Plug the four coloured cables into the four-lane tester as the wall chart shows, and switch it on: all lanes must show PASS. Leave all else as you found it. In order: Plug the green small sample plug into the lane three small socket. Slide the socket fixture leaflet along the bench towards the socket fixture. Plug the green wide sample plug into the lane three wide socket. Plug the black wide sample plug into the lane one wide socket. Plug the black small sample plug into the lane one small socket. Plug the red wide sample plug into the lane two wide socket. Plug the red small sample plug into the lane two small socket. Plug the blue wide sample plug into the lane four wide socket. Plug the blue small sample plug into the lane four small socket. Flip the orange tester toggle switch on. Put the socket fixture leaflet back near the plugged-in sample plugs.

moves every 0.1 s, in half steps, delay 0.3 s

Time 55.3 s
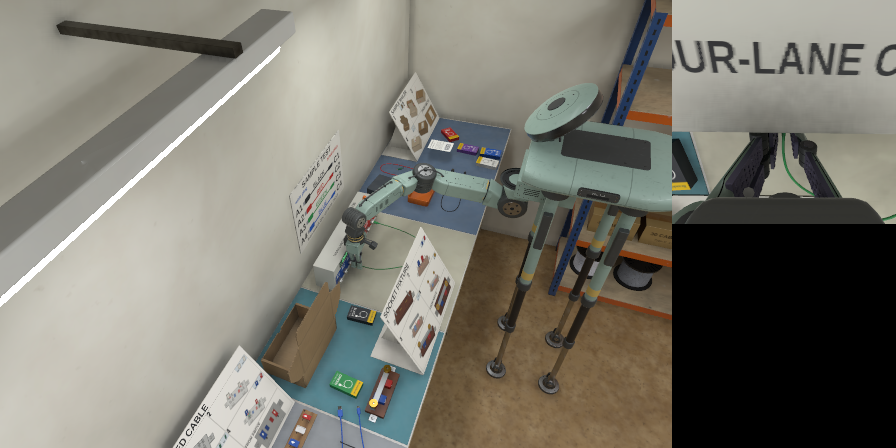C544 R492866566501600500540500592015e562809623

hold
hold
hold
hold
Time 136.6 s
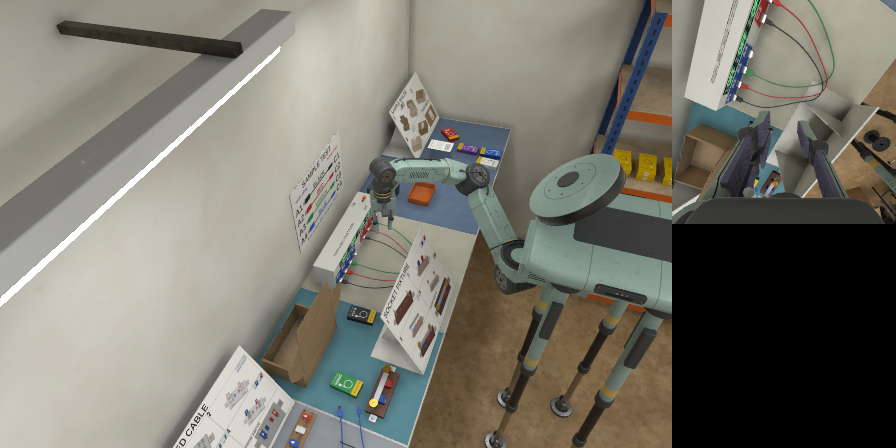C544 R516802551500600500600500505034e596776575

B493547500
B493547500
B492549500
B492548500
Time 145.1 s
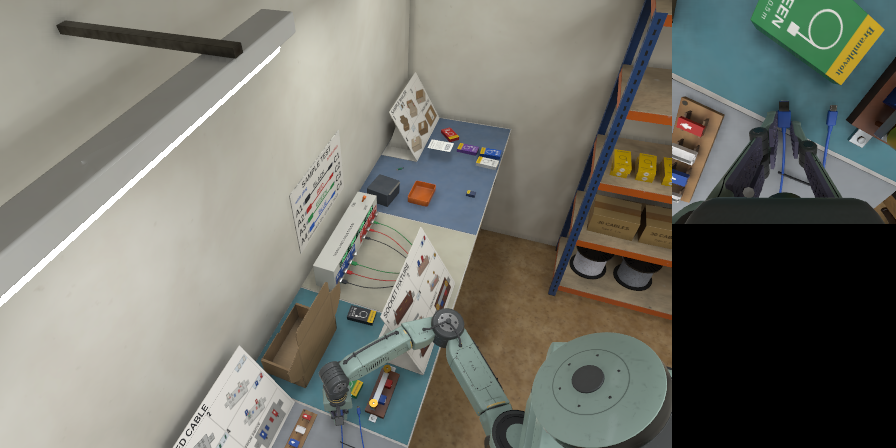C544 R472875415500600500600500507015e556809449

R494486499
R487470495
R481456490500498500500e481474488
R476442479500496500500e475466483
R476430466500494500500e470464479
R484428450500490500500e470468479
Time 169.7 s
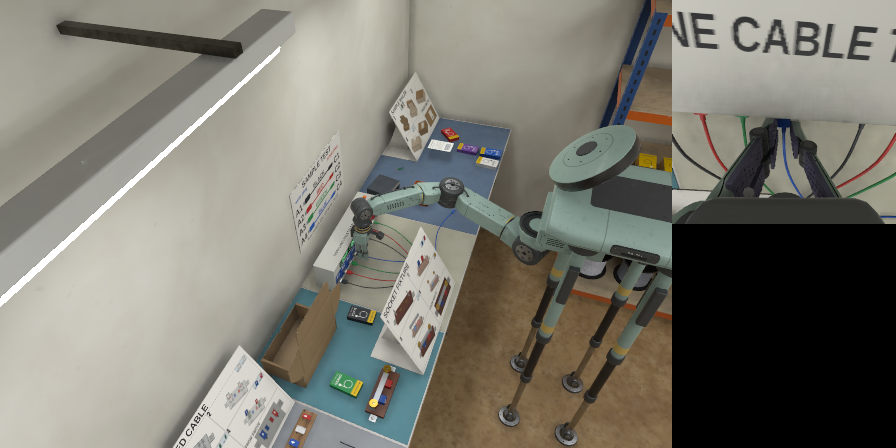C544 R498866577500600499537501593015e585812603

hold
R491498505
R483498508
R481500509
R479500508
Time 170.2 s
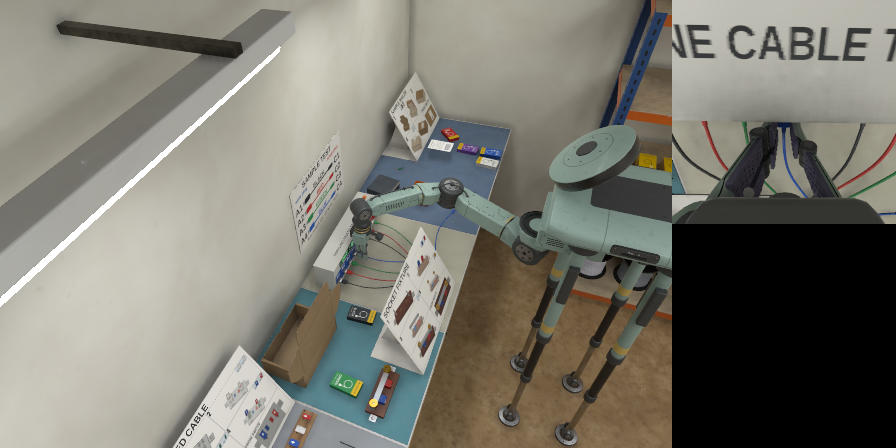C544 R498866577500600500540500592015e585812602

R483500508
hold
R497500503
R504500500500502504521
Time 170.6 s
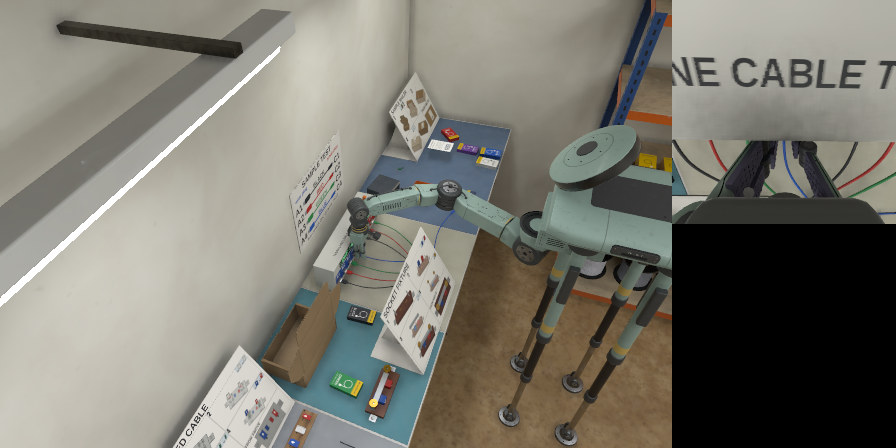C544 R496866578502600500540500592015e582813600

R505500498
hold
hold
hold
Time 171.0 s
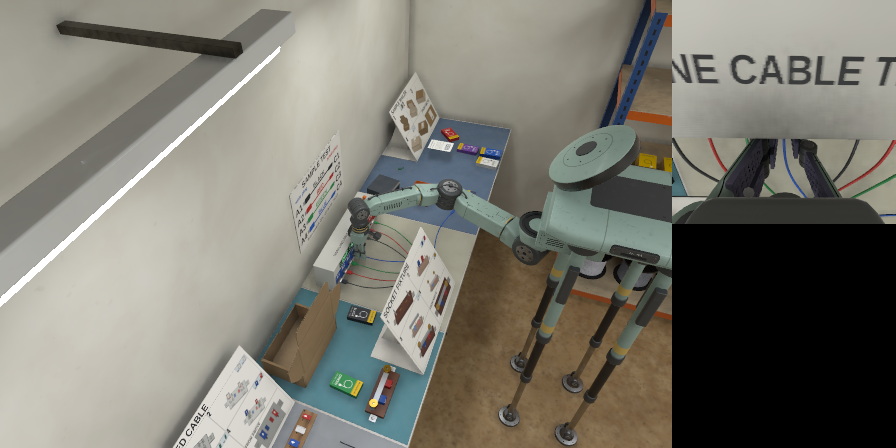C544 R496866578500600500540500591017e583813601

hold
hold
hold
R502492501
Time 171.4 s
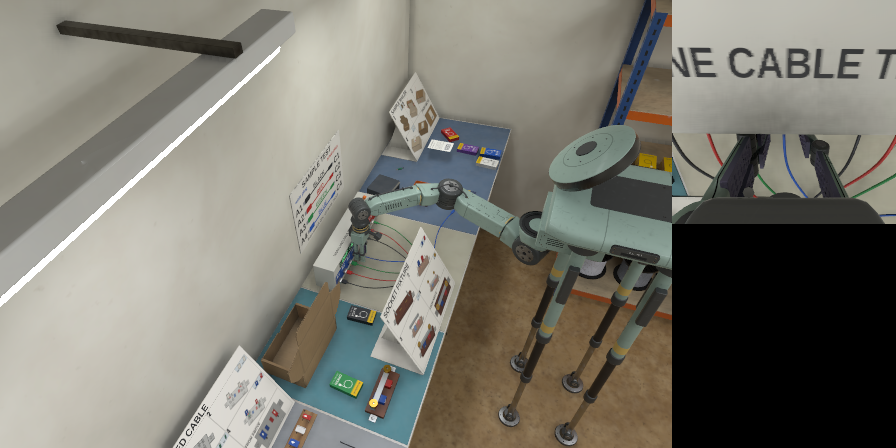C544 R497866578500600500541500591036e584813601

R504482502500502500500e504484502
R514468508502508501497e513478510
R525458517500516500496e525470517
R546458530500526500500e542476533
R563462542500534500500e558480547
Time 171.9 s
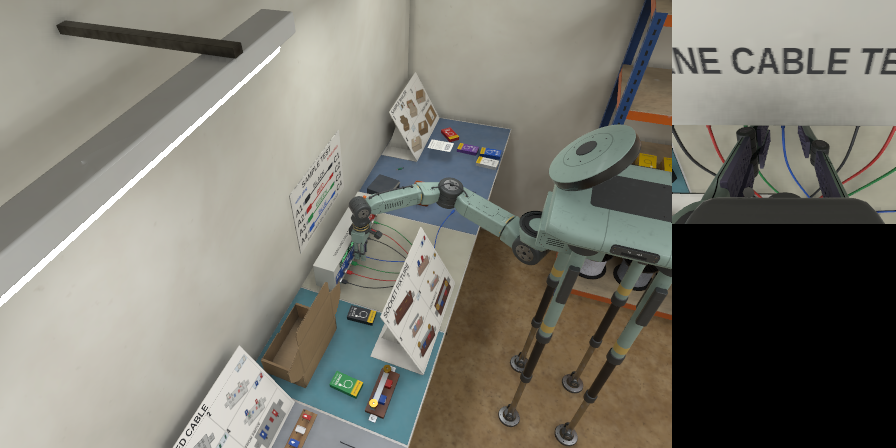C544 R497863578500600500542500591036e584812601

R578476551498540499500e574484556
R587488557498542499500e582490557
R593498562499544497500e592492554
R592500559499544497500e593494548
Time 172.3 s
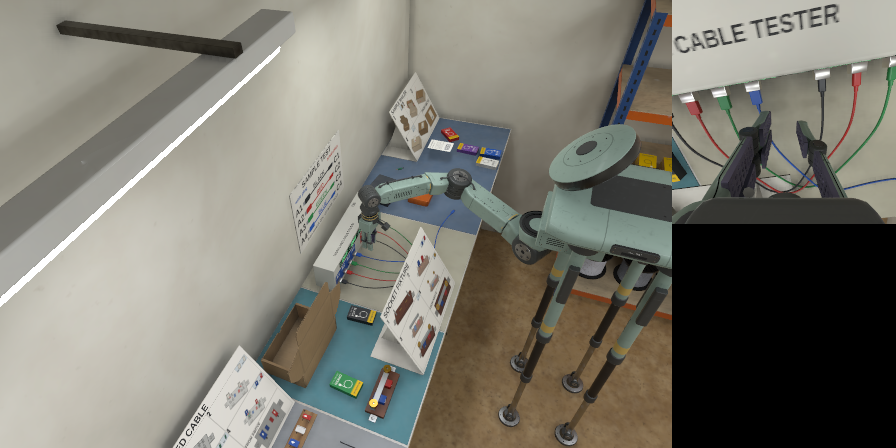C544 R508855585499600501559500581032e593806608

R594500560499546497500e595496543
R594500560498546499500e597496537
R593502562498544499500e600494530
R593502562499544497500
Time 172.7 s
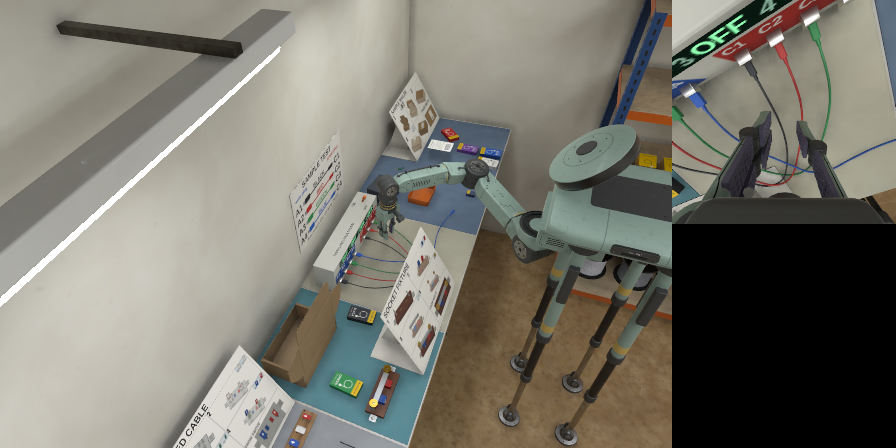C544 R526854597499600500581500559032e611804620

R594500560499544497500
R594500560501546498500
R595500562501546498500e600494506
R592500559498544499500e594492499
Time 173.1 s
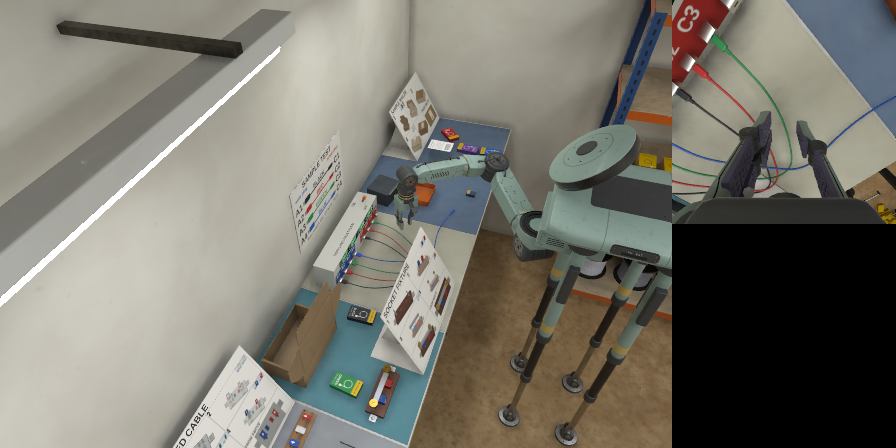C544 R546854610499600500595501531032e632803626

R592500559498544499500e594496494
R590500560501542498500e589500490
R590500560501542498500e585496484
R591502561499544497500e585494480
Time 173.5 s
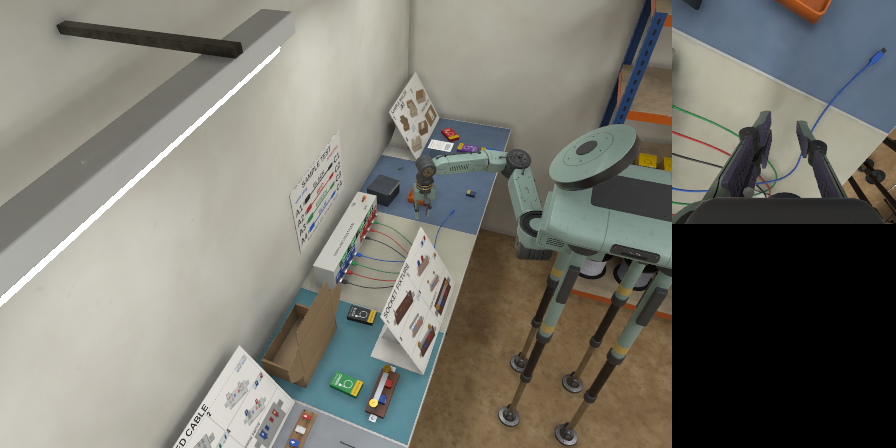C544 R565854622499600500600501498032e653803628

R594502560498544499500
R589504557500544500500
R578508551501538498500
R566510543501532498500
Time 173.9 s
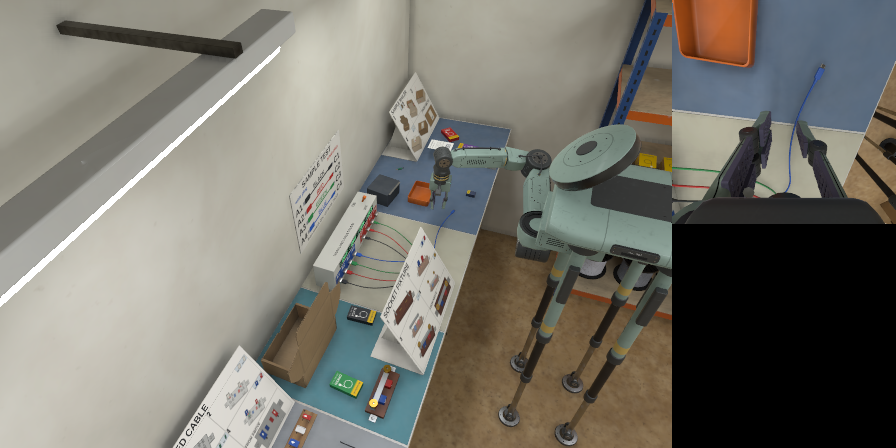C544 R584854635500600500594500467032e671802625

R548512531501524498500e535500484
R529512519500516500500
R512508507500508500500
hold
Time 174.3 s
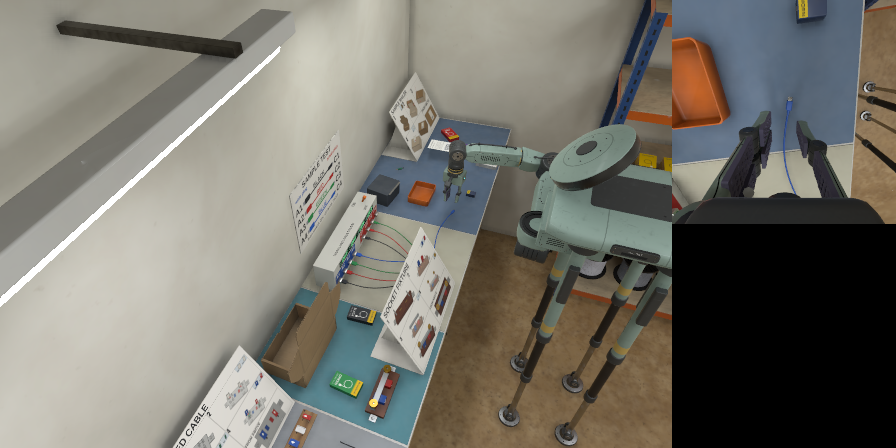C544 R600856645500600500582500443032e685804621

hold
hold
hold
hold
hold
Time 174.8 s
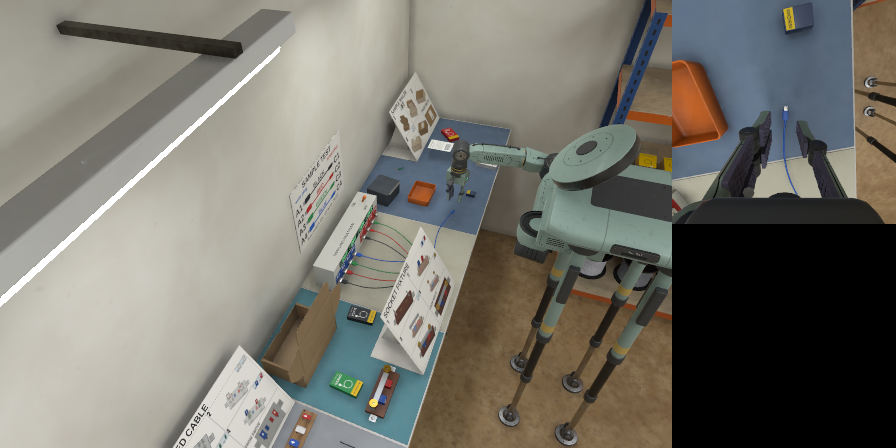C544 R602857647500600500579500439032e688804619

R496512494
R491528485500502500500
R485548478500504500500
R484560476500506500500
R488562482e495522507
R495552491
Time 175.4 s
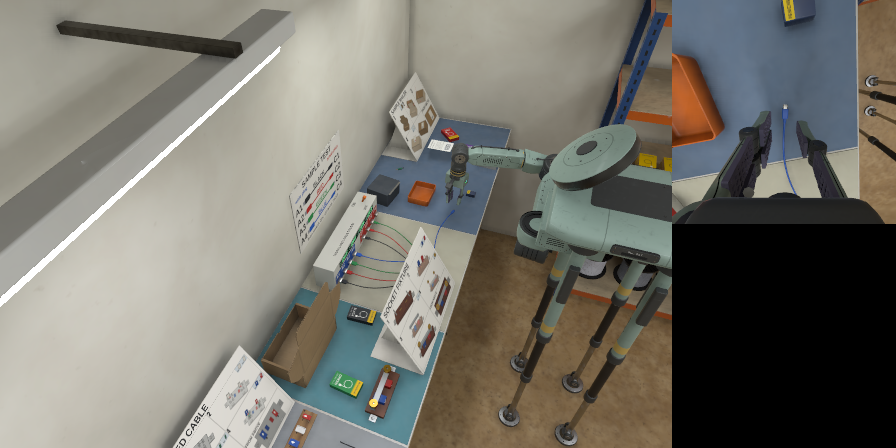C544 R601861645500600500579500439032e688805620

R499536497
R500520500
R500508500
hold
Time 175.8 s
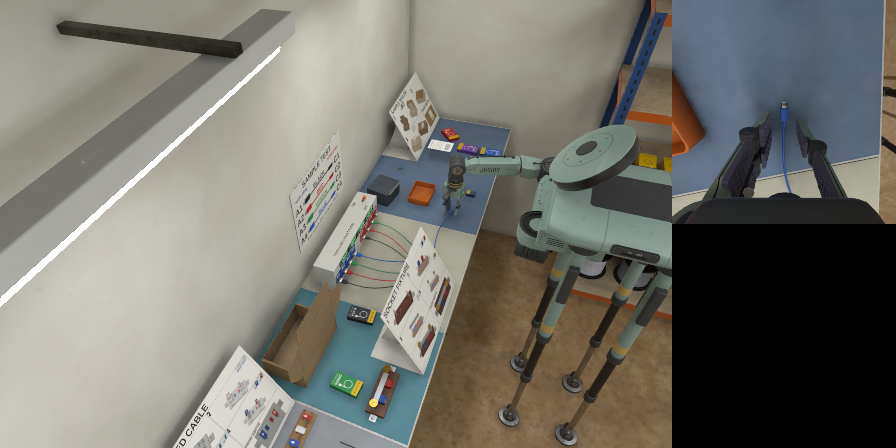C544 R599873642500600500578500437032e687810621

hold
R500500500500500500468
hold
hold
hold
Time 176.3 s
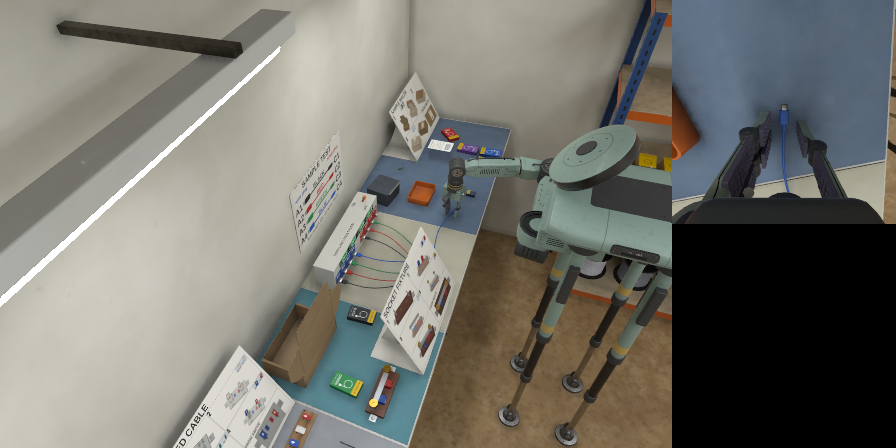C544 R599875642500600500578500437032e687812621

hold
hold
hold
hold
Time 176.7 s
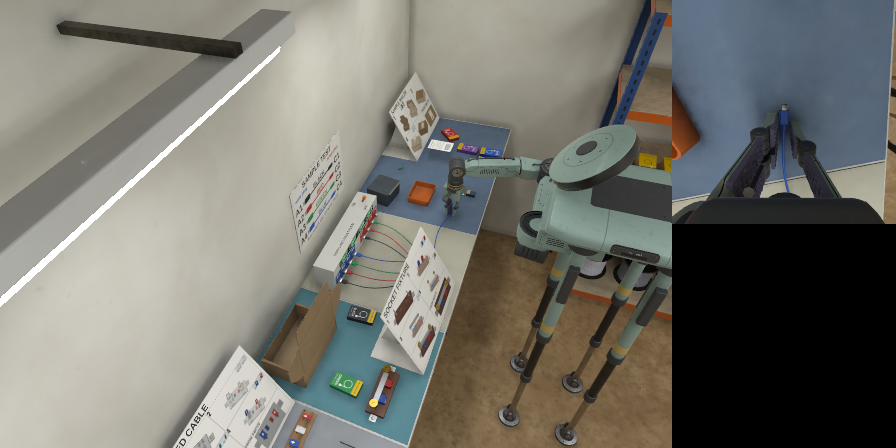C544 R599875642500600500578500437011e687812621

hold
hold
R500492500
R498482499
R492464499500490500500
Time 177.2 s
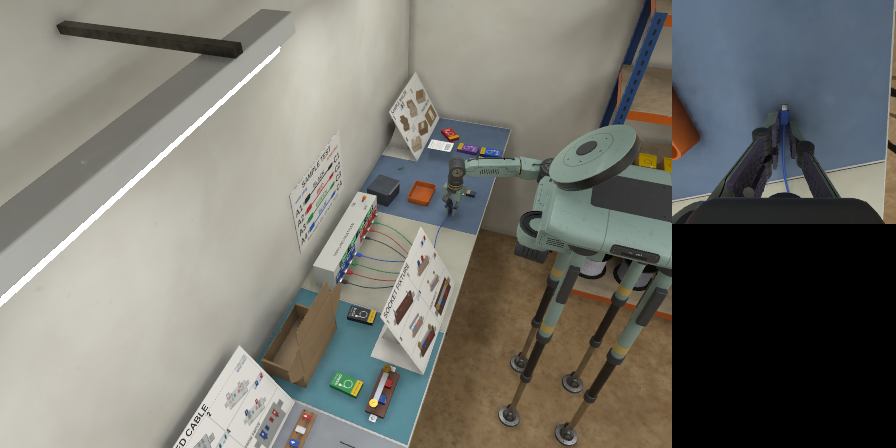C544 R599875642500600500578500437010e687812621

R479450498500478500500
R462440497501462498500e465474511
R444434494500446500500e445470516
R426440490500432500500e428478521
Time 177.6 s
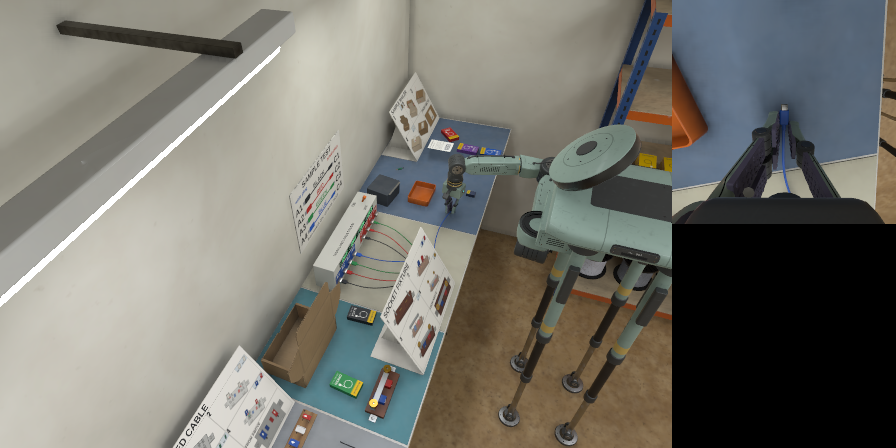C544 R598869641500600500580500441010e687810621

R414454487500422500500e414488524
R403474487500420500500e407500524
R395488486500418500500e400506520
R391498486500418500500e398510515
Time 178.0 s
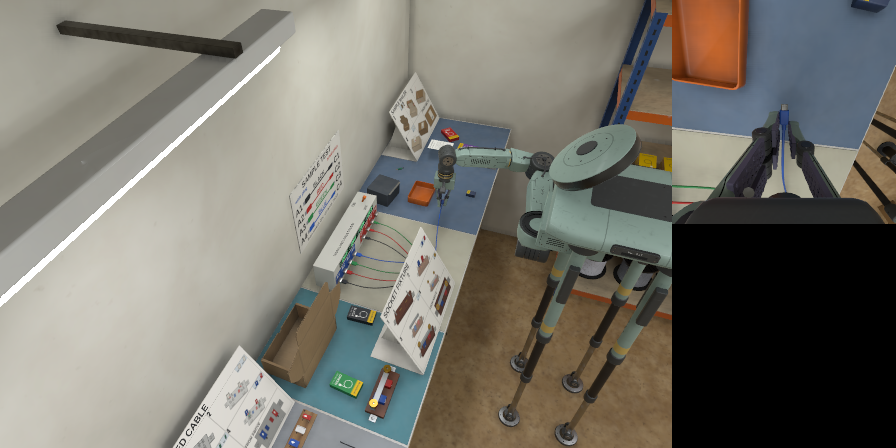C544 R585857640500600500598500478010e676805624

R393500487502418501500e394510509
R391500486501418503500e393508502
R391502486501418503500e396510495
R394508488501420503500e398512489
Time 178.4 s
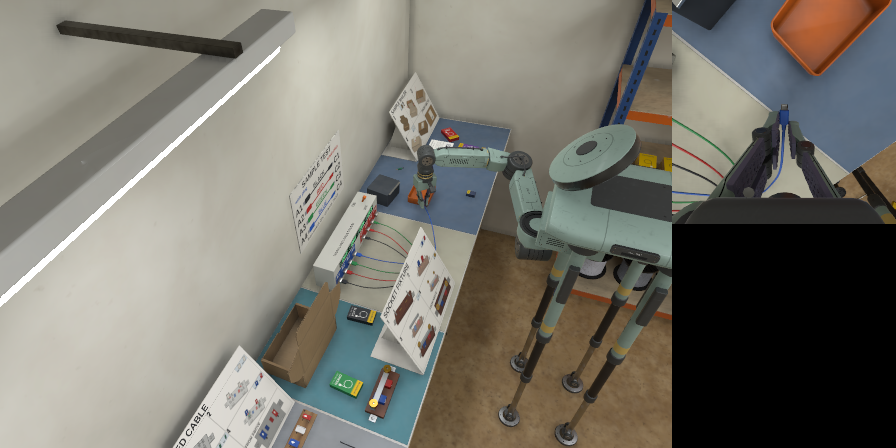C544 R564854637501600499593500536010e655806628

R401514488502424501500e405514483
R413526491502436501500e418520483
R432536497501452503500e435520485
R453540504501470503500
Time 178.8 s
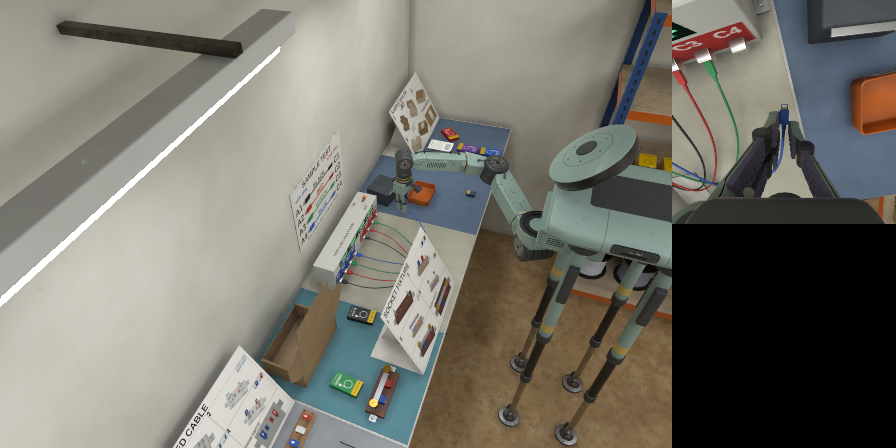C544 R541855634501600499557500582010e633808627

R471538507501484503500
R482530506
R491518505
R497508501
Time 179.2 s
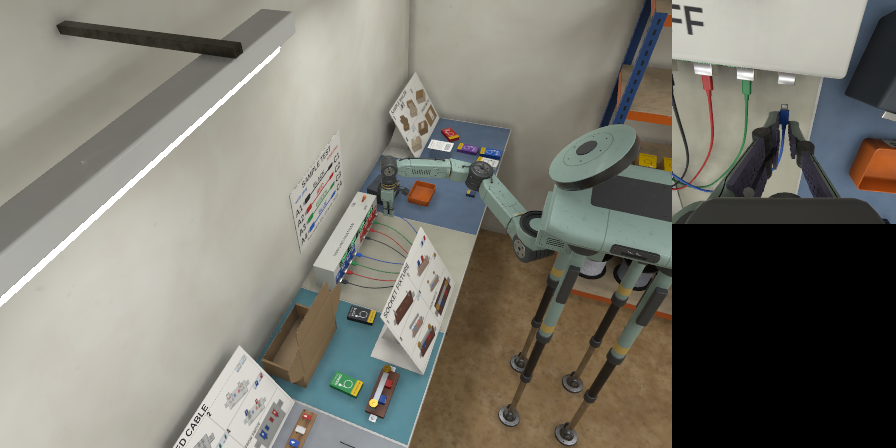C544 R528862633501600499529500596010e618812624

hold
hold
hold
hold
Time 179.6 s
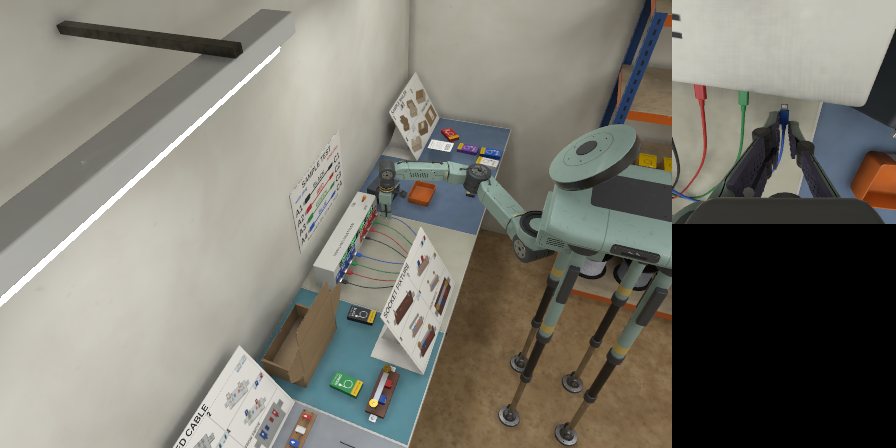C544 R526865634500600500528500596010e616814624

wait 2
R490500504501500498500
R482500507499500497500
R484500506
R491502505
R498500506
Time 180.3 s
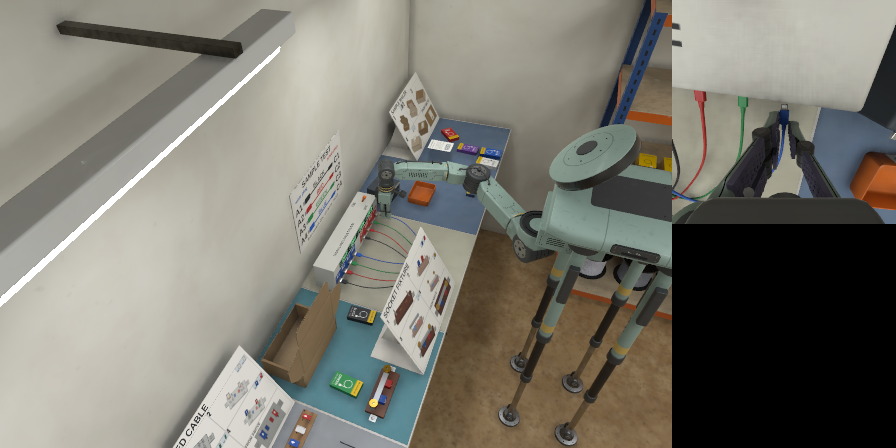C544 R525865634500600500528500596010e615814623

R499500506
R501500509502500501500
R502500512502502501500
R499500508502508501500
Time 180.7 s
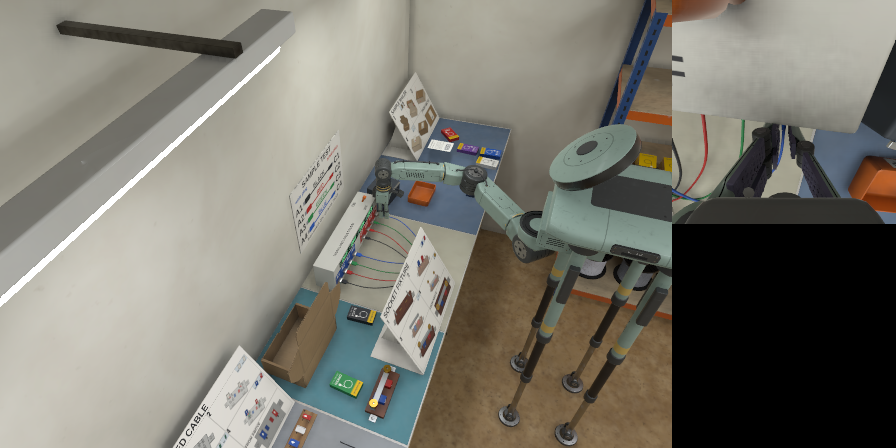C544 R524865635501600499528501596010e612814622

R496500505502516501500
R493500501502520501500
R491500501502518501500
R492500503502512501500
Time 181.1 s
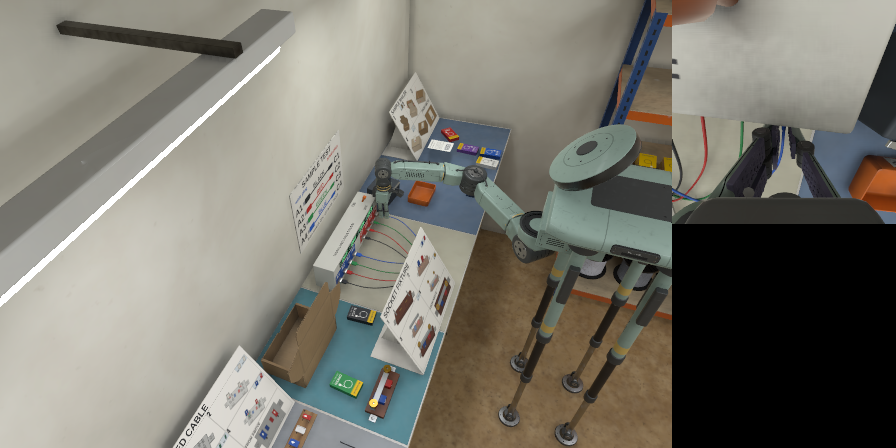C544 R524865635502600499530501595010e611815622

R494500504
hold
hold
R491500507
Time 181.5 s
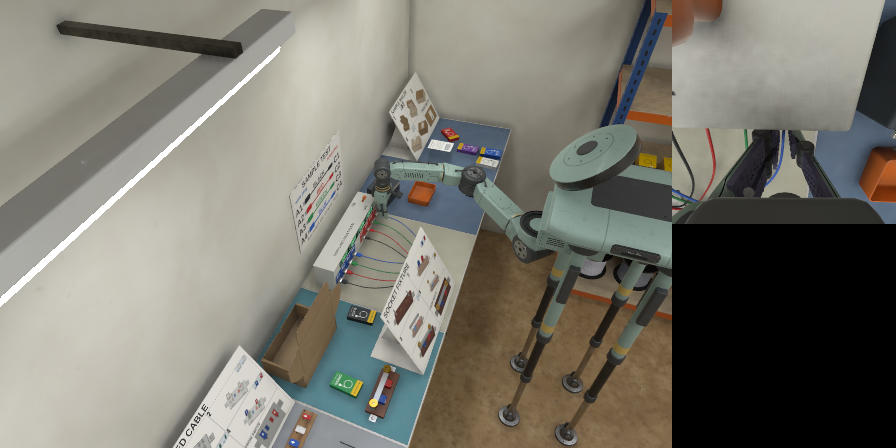C544 R523865635502600499539500592010e610815621

R486500507
R483500508
R481500509
R481502509
hold
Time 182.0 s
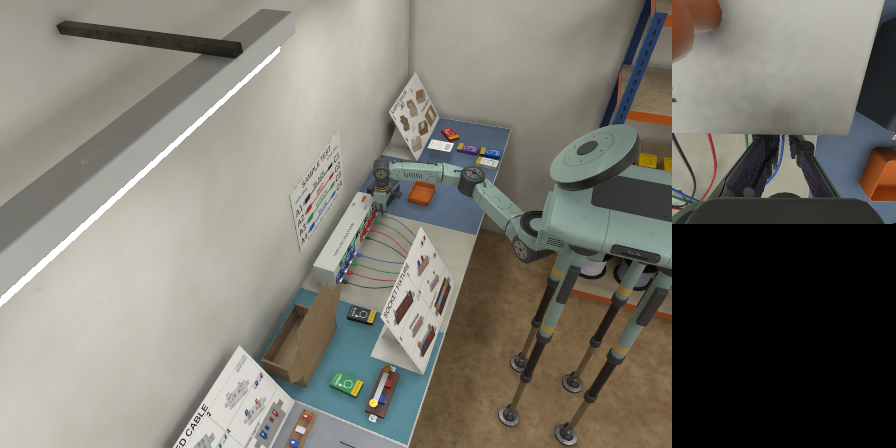C544 R523865635503600498540500592010e609815621

R495500502e516492504
R504500500504502506521
R505500498
hold
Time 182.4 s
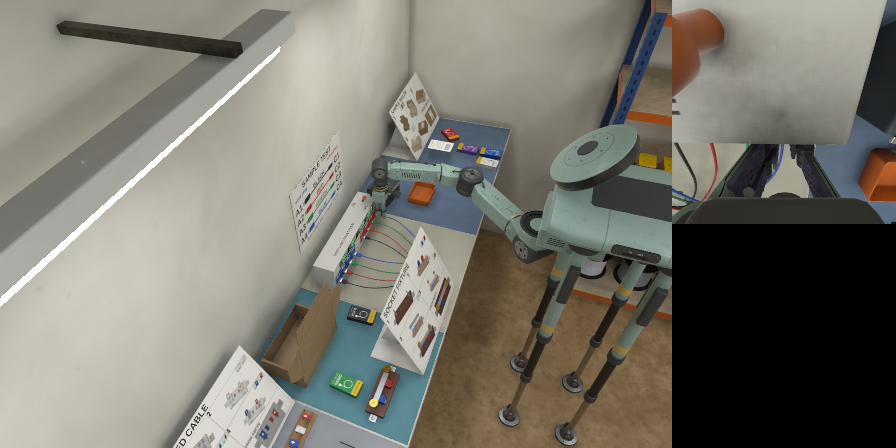C544 R522865635504600498540500592010e607815620

hold
hold
hold
hold
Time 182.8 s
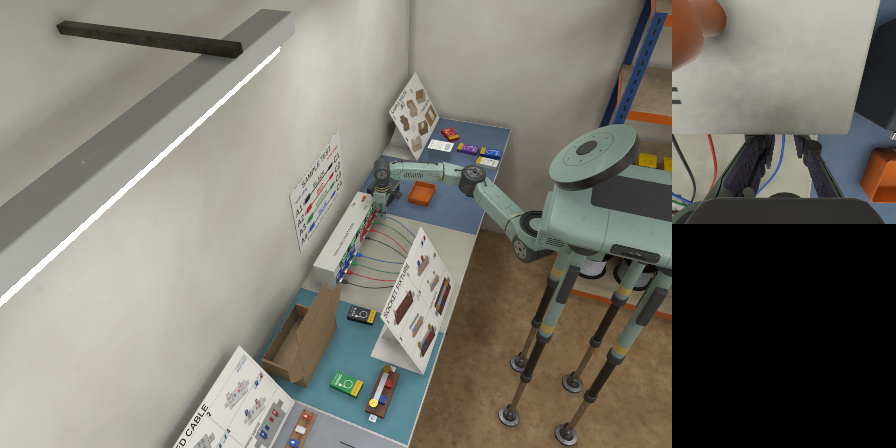C544 R522865635501600500541500591027e610814621

hold
R500494500
R500482500500500500468
R498464499
R499446497
R497424492
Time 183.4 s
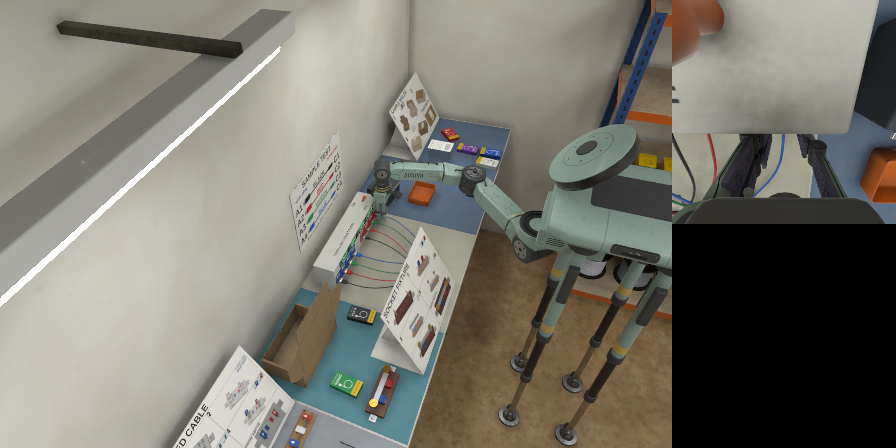C544 R522865635501600500541500591031e610814621

R495412491499500502500e489454485
R487412490e479452478
R477424492e467460471
R468448497
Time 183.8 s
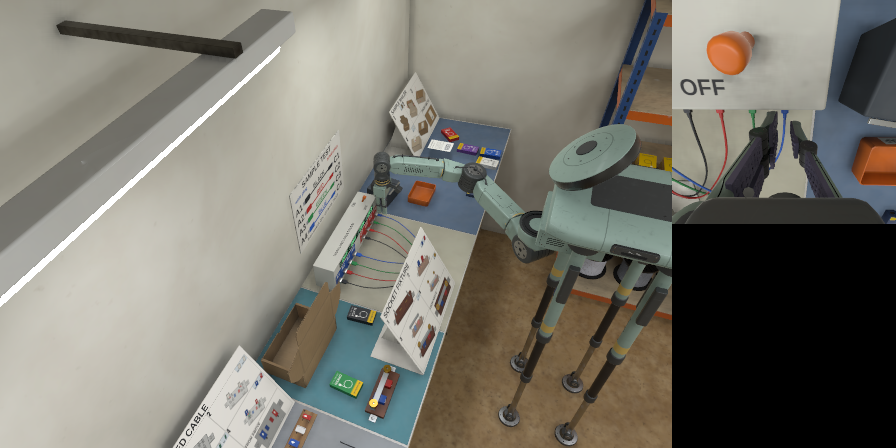C544 R522854634501600500541500591011e609809620

R464468504
R469488506
R476498509
R477500512
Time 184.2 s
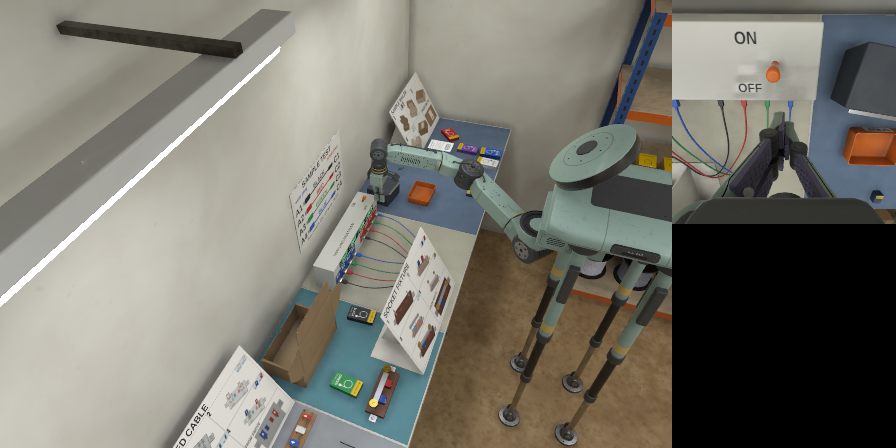C544 R518838633500600499541501591000e603801614

R476500511502500501500
R474498511
R473496512
R472496514
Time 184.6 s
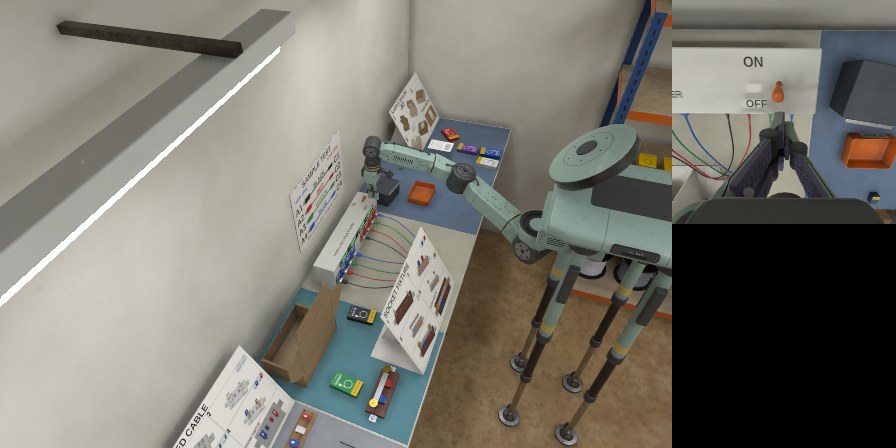C544 R512837635500600499541501591000e594800608

R478498510e432498419
Re461500449
hold
R499498502
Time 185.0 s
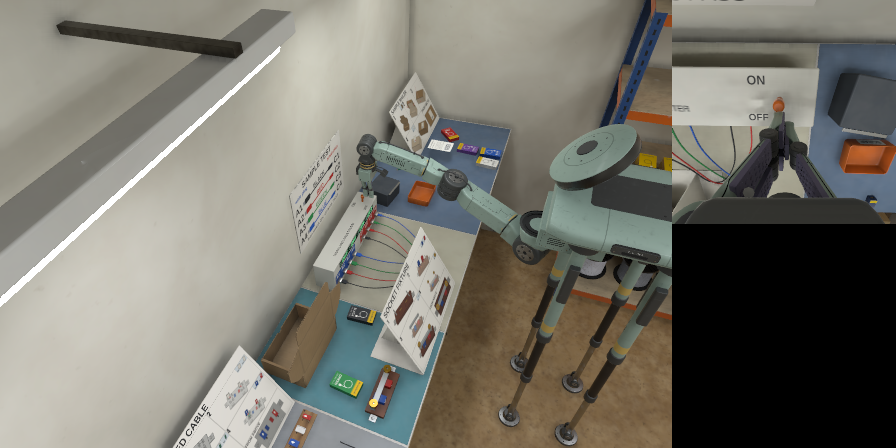C544 R507836637500600499541501591000e584800597

Re508500508
Re508500508
hold
hold
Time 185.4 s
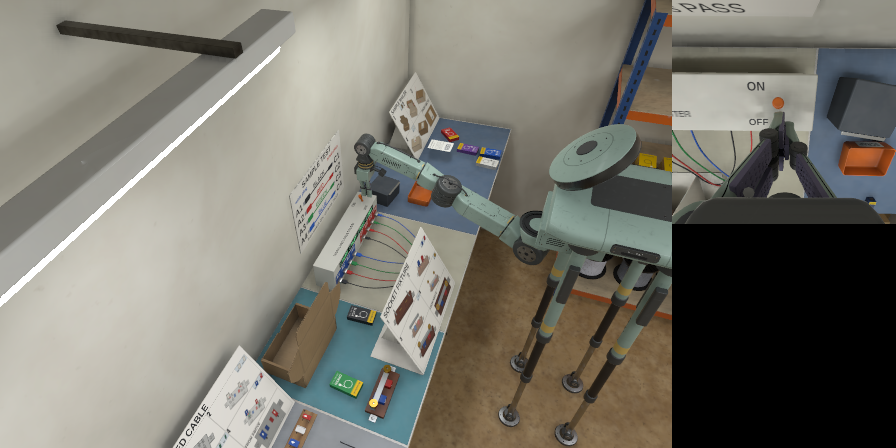C544 R506836638500600500541500591000e578800591

hold
hold
R505492498
R514482493500502500536
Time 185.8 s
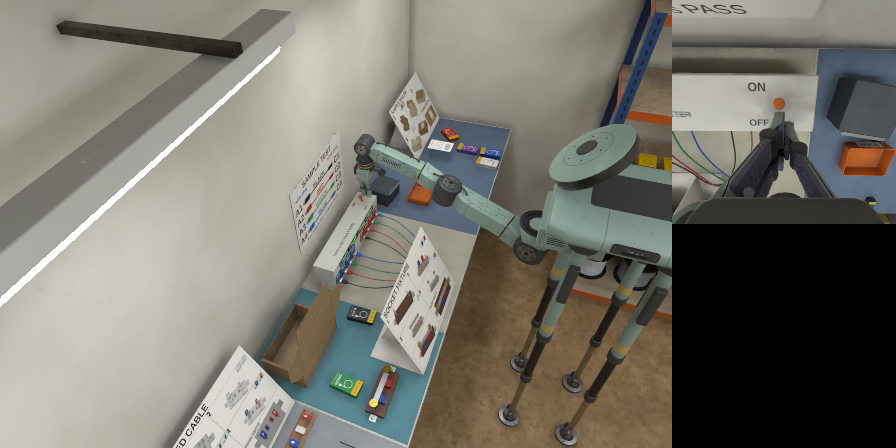C544 R505836637500600500541500591000e579800592

R528468481498506499500
R539458464494510499540e568476560
R545446445490520498540e565470547
R545442430486530496537e549472532
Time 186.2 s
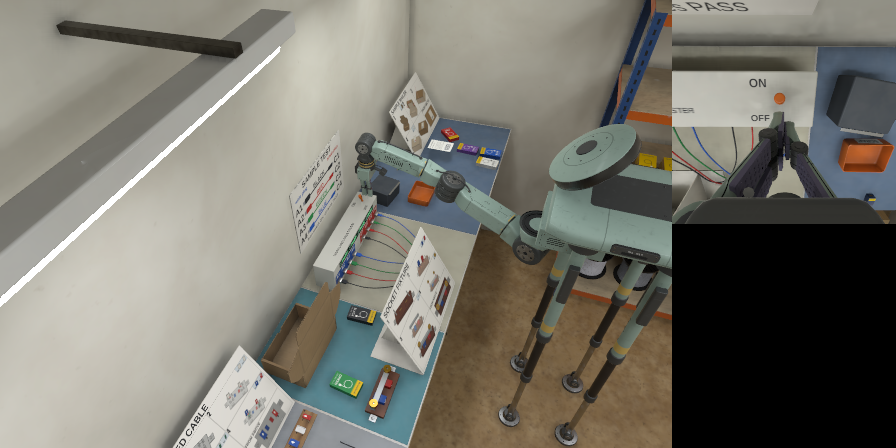C544 R507833636500600500542500591002e583799596

R535442417482540492500e530476511
R530440410478546491500
R524440408477548488500e513472495
R525440406478550486500e517464492
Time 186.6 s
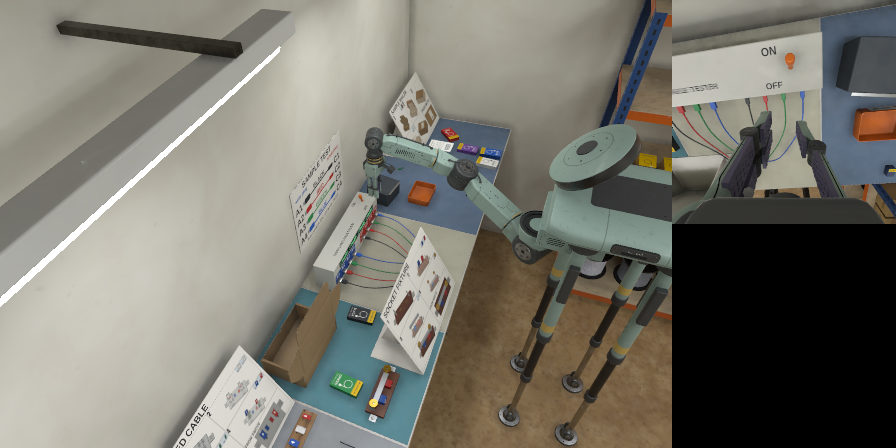C544 R516822624501600493556505583035e596794606

R526444404478550484500e517462492
R523448405479548482500e515470491
R518458401480544481500e509478493
R514470397480542481500e506486496
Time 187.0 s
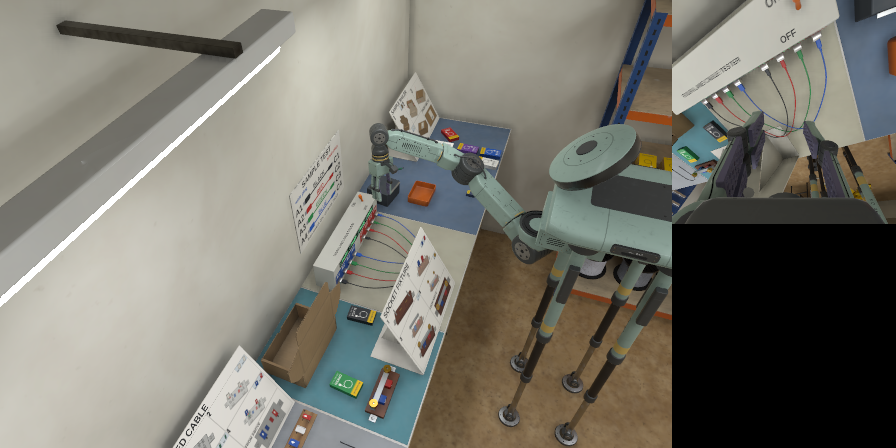C544 R521810605504598478581509557050e600787606

R509484393483542480500e504494500
R503494390483540480500e497510503
R501500385483538480500e487522505
R499502386483536478500e481536505
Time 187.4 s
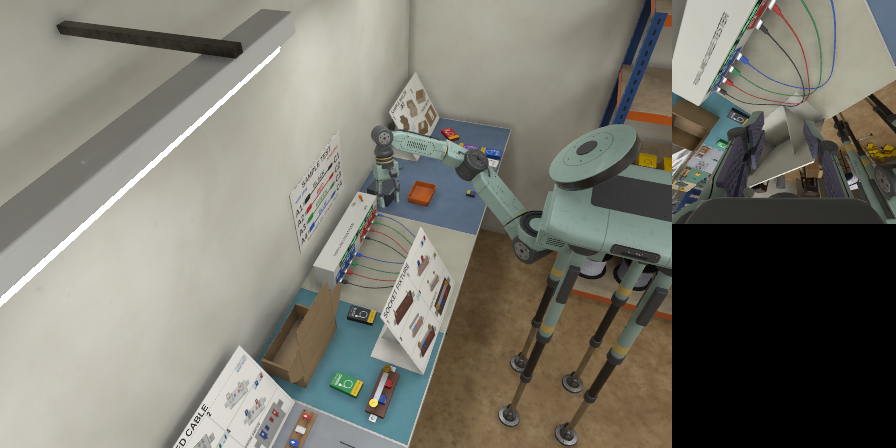C544 R525803585507593465596503529050e603782605

R499502384483536478500e475534502
R499502384484536476500e472536499
R499504384483534473500
R500502389483534473500
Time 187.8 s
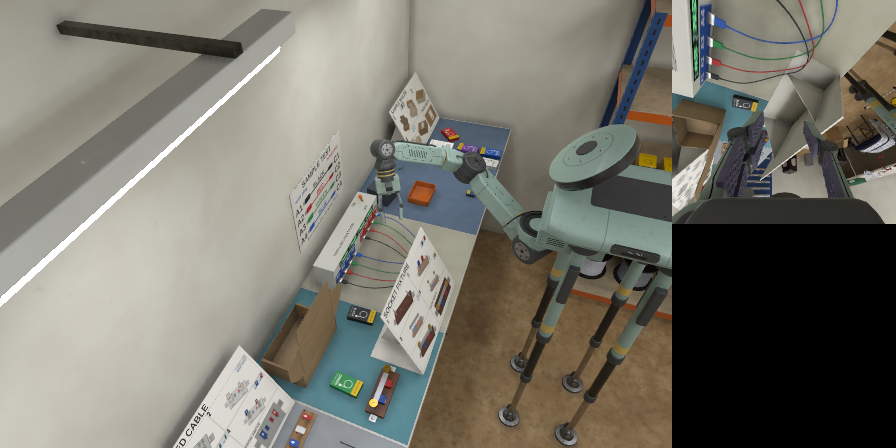C544 R526803562510588453599490502050e601785606

R500504389485534474500
R499502391487532475500e471524487
R498502397487528475500
R498502414488524477500
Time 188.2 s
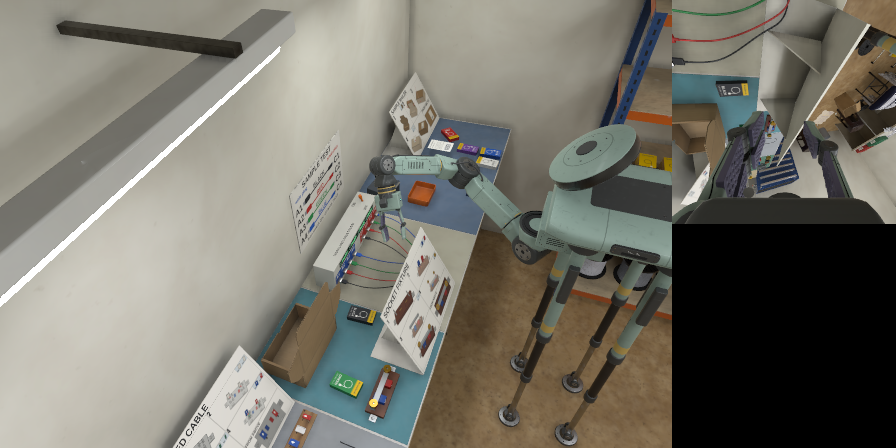C544 R526803539512580442594471480050e596790605

R500502439492518483500
R500500459494510489500
R497500481496506494500
R497500492
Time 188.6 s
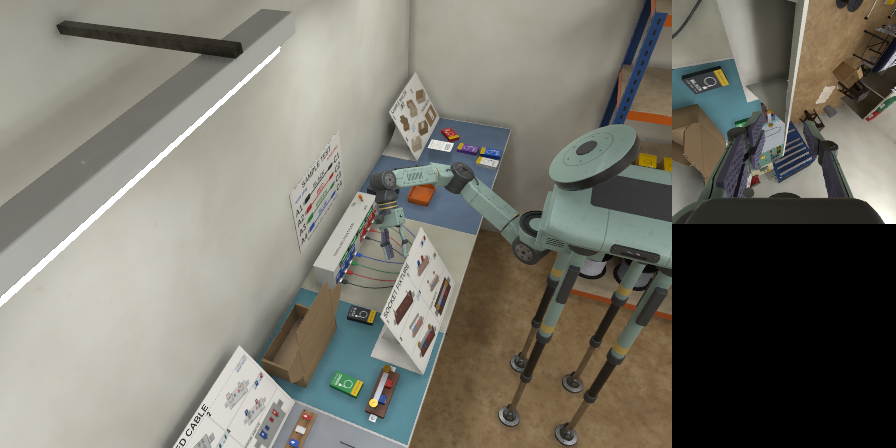C544 R526804520514573434582454466050e591794602

hold
hold
hold
hold
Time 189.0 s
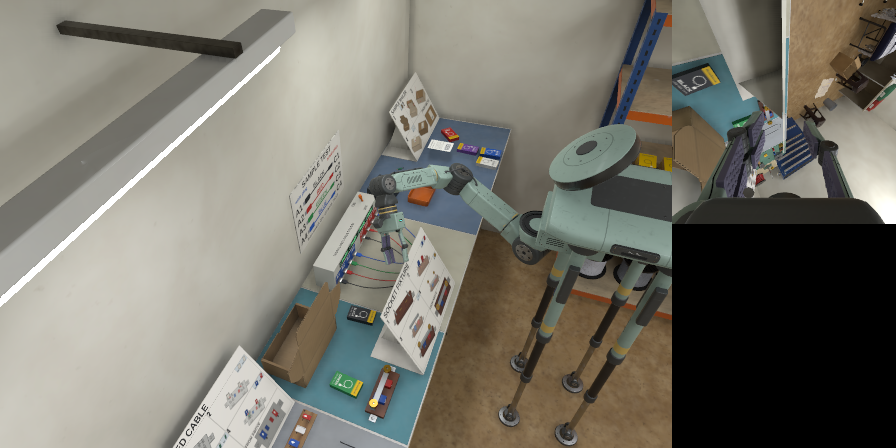C544 R526804516514572432579450464050e589794601

hold
R505508498
R510518496
R516530494
R518538493
R519542491e514514519
R521540492
